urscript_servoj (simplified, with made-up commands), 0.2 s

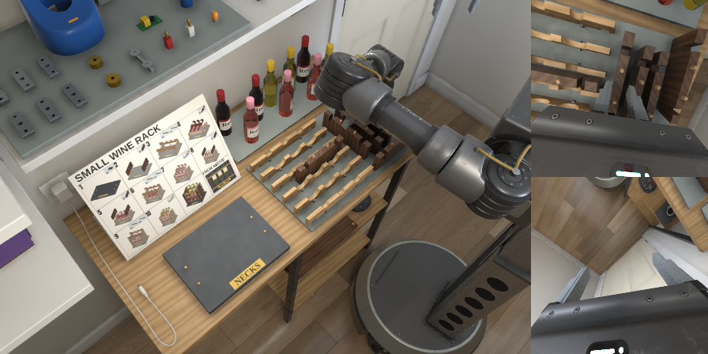R joints 142 54 -141 119 -71 21 -172, 431 -421 291, 0 0 -100, 68 74 0, 110. L joints 97 1 -116 103 -63 -14 0, 498 23 109, 25 -4 -97, -17 -99 0, 27. Torso joints 874. Base. Camera 134 903 1216, 34 -42 -84, -78 -62 0
right: servoj([2.4710, 0.9397, -2.4693, 2.0804, -1.2357, 0.3669, -2.9943])
right: rq_move(0)
left: servoj([1.6905, 0.0256, -2.0247, 1.7967, -1.1082, -0.2370, 0.0080])
left: rq_move(193)
set_torso([0.874])
set_base([0.000, 0.000, 0.0000])

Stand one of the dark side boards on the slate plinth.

right: servoj([2.4706, 0.9384, -2.4690, 2.0798, -1.2353, 0.3674, -2.9939])
left: servoj([1.6588, 0.0325, -2.0418, 1.7836, -1.0838, -0.2719, -0.0222])
set_base([0.000, 0.000, 0.0002])
